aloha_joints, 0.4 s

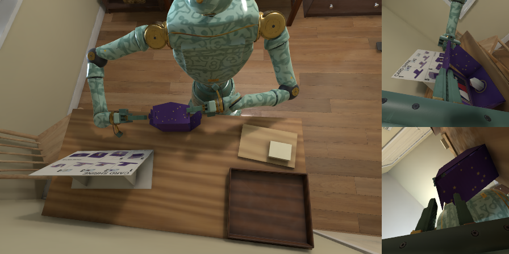R joints 48 81 -62 87 -35 102 -35, 405 -346 124, 2 100 0, -37 1 -93, 32. L joints 51 26 -64 120 -117 28 -90, 390 -117 152, 10 -99 -6, -42 1 -91, 1. Torso joints 269. Base. Camera 758 -12 996, -32 -11 -94, 0 99 -12
[0.890, 0.453, -1.113, 2.101, -2.050, 0.484, -1.573, 0.01, 0.831, 1.422, -1.086, 1.513, -0.617, 1.782, -0.609, 0.29, 0.269, 0.000, 0.000, 0.000]

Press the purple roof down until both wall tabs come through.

[0.891, 0.450, -1.116, 2.092, -2.045, 0.494, -1.563, 0.00, 0.942, 1.418, -1.181, 1.679, -0.501, 1.542, -0.446, 0.29, 0.270, 0.000, 0.000, 0.000]
